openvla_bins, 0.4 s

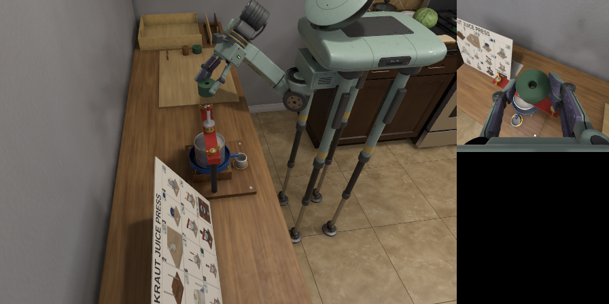R -65 -217 956, -58 78 22, -58 -59 56, 57. Base. Camera 907, 1 -70 -71

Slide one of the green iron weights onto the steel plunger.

129 150 119 127 121 121 95 128 128 128
